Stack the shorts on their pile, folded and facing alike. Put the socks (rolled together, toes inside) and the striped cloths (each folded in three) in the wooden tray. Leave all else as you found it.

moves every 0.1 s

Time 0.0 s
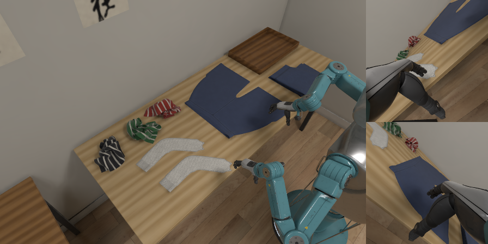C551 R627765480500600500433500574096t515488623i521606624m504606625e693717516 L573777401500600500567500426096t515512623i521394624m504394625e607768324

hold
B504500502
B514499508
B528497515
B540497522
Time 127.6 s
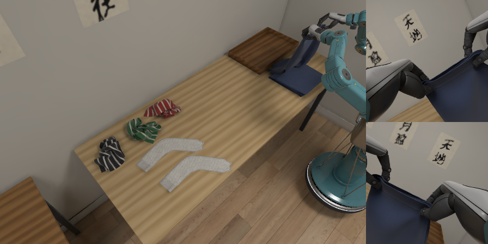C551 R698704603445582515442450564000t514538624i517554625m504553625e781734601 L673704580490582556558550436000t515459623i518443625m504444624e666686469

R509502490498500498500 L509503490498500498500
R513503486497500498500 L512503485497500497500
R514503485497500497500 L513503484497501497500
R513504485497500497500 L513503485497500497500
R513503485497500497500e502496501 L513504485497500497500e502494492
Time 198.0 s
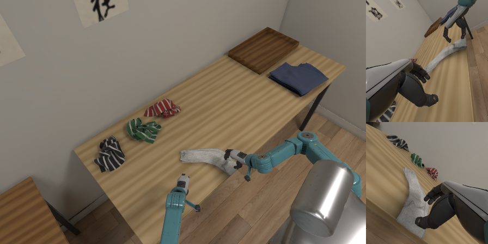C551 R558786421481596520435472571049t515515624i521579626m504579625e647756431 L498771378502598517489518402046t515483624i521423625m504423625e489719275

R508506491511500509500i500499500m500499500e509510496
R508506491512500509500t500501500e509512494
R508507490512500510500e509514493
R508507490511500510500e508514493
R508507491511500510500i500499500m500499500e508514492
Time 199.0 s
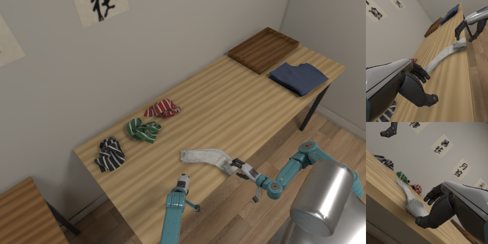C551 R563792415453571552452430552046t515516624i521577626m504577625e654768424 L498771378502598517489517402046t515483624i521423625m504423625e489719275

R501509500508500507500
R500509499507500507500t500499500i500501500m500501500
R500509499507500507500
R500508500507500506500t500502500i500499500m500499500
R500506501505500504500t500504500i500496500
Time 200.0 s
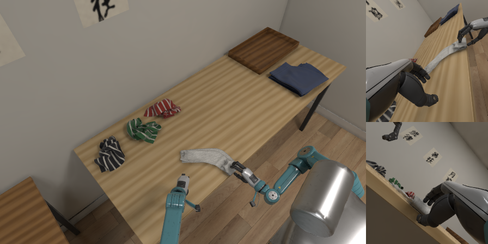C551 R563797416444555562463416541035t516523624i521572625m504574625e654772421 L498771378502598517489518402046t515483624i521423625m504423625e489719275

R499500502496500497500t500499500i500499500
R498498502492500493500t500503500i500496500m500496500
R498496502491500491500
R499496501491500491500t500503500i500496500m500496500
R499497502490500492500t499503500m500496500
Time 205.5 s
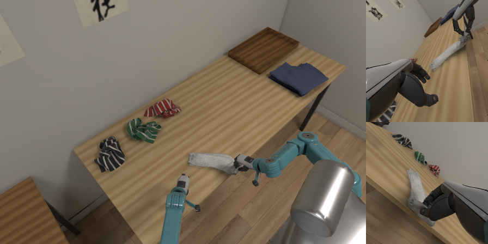C551 R566784412490599511434485573001t516539624i520556625m505555625e646755430 L498771378502598517489517402046t515483624i521423625m504423625e489719275

R494498507489500490500
R494498507489500491500
R494498507489500491500
R494498507489500490500t502518493
R494499507489500490500
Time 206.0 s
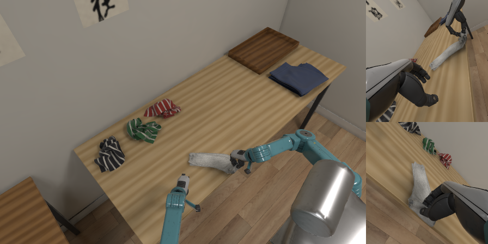C551 R563783415506600493433509574001t516539624i520555625m505554625e641751431 L498771378502598517489517402046t515483624i521423625m504423625e489719275

R494501507489500491500
R493503508490500492500
R493504509491500492500
R493505508491500492500
R493505508490500491500
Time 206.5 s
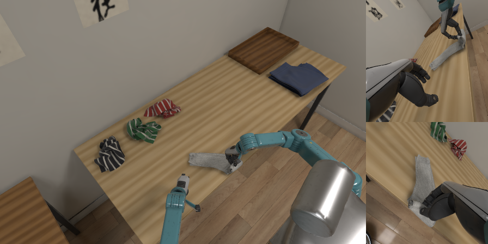C551 R560784418524594474437535569001t516539624i520555625m505554625e634750430 L498771378502598517489517402046t515483624i521423625m504423625e489719275

R493505508490500491500
R493505508490500492500
R493505508491500492500
R493506507492500493500
R494506506494500494500
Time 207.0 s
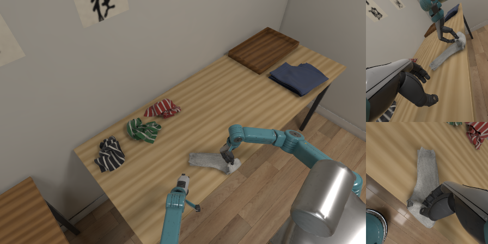C551 R557787422537583459444556562000t516539624i520555625m505554625e625748428 L498771378502598517489517402046t515483624i521423625m504423625e489719275

R495505506495500495500
R496505505495500495500
R496506505494500495500
R496506505494500495500
R497503503
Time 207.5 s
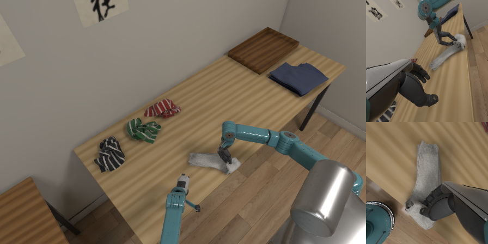C551 R555789424545575451450567555000t516539624i520555625m505554625e618746425 L498771378502598517489517402046t515483624i521423625m504423625e489719275

hold
hold
hold
R498502502
R497502504
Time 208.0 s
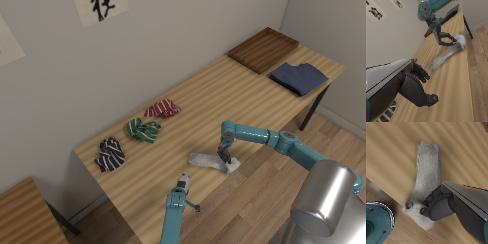C551 R554790425545575451450566555000t516539624i520555625m505554625e617746424 L498771378502598517489517402046t515483624i521423625m504423625e489719275

R496502505501500501500
R496502505
R496502504
R496502504501500501500
R496502504
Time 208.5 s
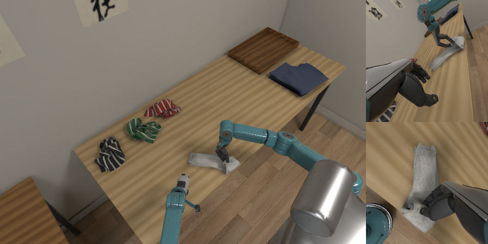C551 R552791427543576452449565556000t516539624i520555625m505554625e615745424 L498771378502598517489517402046t515483624i521423625m504423625e489719275

R496502505501500501500
R497501503503500502500t501513495i500491497m500497498
R498500502505500504500t500504499i500497499m499501500
R499500501505500504500t499498501i501502501m499503501
R500501501505500504500t499495501i500504501m500505501e510500506
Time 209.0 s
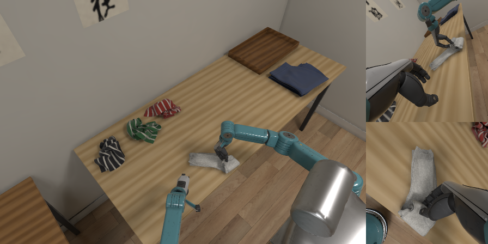C551 R551791428539581457445558560004t515538624i521557625m504556625e617746424 L498771378502598517489518402046t515483624i521423625m504423625e489719275

R499501501505500505500t499495500
R499500501505500505500i500502500m500502500
R499500501505500505500t500497500i500502500m500502500
R500501501505500504500
R499501501505500504500t500498500i500503500m500503500
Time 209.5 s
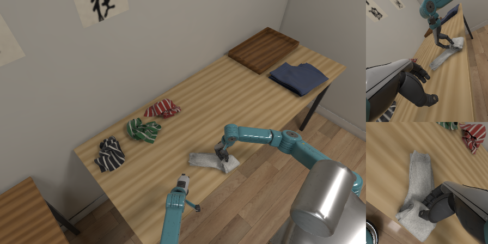C551 R550792429532588465441547565013t515533625i521560626m504561625e622747427 L498771378502598517489518402046t515483624i521423625m504423625e489719275

R499501501505500505500
R499500501505500505500t500497500i500504500m500504500
R500500501506500505500t500498500i500502500m500502500
R500500501506500505500t500496500i500504500m500504500
R499500500506500506500t501498500i500501500m500501500
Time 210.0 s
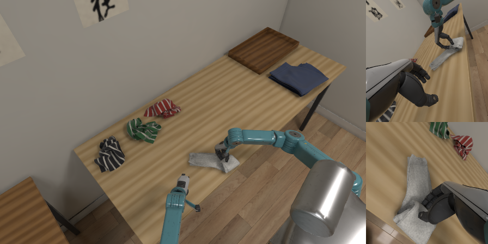C551 R549792430523594474437535569021t515529624i521565626m504565625e626749428 L498771378502598517489518402046t515483624i521423625m504423625e489719275

R499500501506500506500t501495500i500505500m500505500
R500500501507500506500t500498500i500502500m500502500
R500500500507500506500t500495500i500505500m500505500
R500501500506500505500t500499500i500501500m500501500
R499501501506500505500t500494500i500505500m500505500
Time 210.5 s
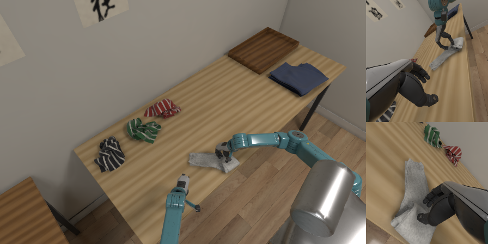C551 R549792431513598486434519572030t515524624i521569626m504570625e631751429 L498771378502598517489518402046t515483624i521423625m504423625e489719275

R499500501506500505500
Rt500496500
R500500500501500502500
hold
R500500500500500500500
hold
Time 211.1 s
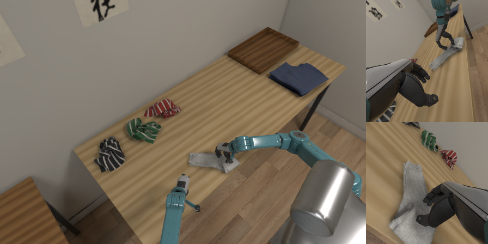C551 R549792431509599490433513573038t515520624i521573626m504573625e633752429 L498771378502598517489517402046t515483624i521423625m504423625e489719275

R500496499502499502500t500496500i500504500m500504500
R502489497506498505500
R504484496508497507500t500496500m500504500
R504482496509496508500t500495500i500505500m500505500
R503482497509496509500
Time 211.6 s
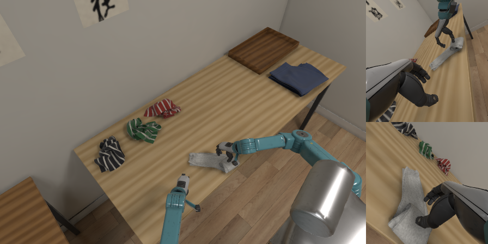C551 R549787430499600501430499571047t515516624i521578626m504578626e637751431 L498771378502598517489518402046t515483624i521423625m504423625e489719275

R503483496509496509500t500494500i500507500m500506500e514496504
R503487497506497507500
R502493498503498503500
hold
hold
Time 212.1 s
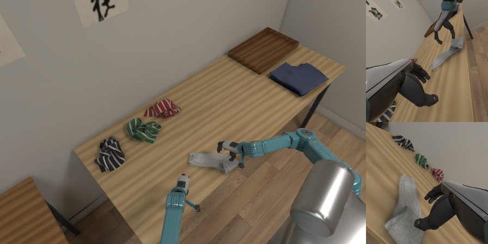C551 R550781430490599510427486567059t515510624i521584626m504584625e642750432 L498771378502598517489517402046t515483624i521423625m504423625e489719275

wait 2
R501500501 B501501500
R505500502500501500500 B502502503
R511501503500502500500 B504503506
R516501503500502500500 B506504510
R521500505500503500500 B508506512
